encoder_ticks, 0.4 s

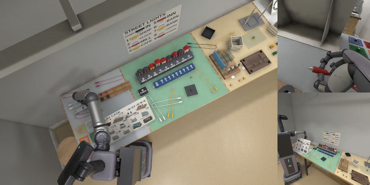R joints 98 70 31 73 -52 -91 -117, 237 -440 47, -54 -24 -81, -41 91 0, 1, tips 14 28 90, 20 46 91, 5 37 53, -8 36 47. Torso joints 826. Base. Camera -284 -124 1687, 11 -26 -96, -99 -7 -9
3165,2850,2397,2873,1452,1012,711,1,14,28,90,20,46,91,5,37,53,-8,36,47,826,0,0,2048

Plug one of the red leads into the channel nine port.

3488,3097,2437,3048,1295,784,885,0,19,42,83,18,36,85,5,38,53,-8,36,47,826,0,0,2048
